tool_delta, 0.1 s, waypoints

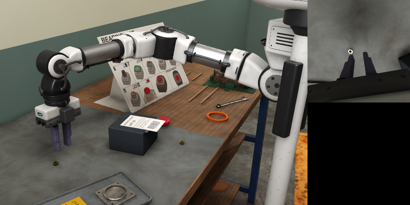R -249 455 819, 0 100 -1, 60 0 80, 24. Base. Camera 1360, 0 38 93, 100 0 0

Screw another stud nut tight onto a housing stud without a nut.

R504476516501501495500 B500501500
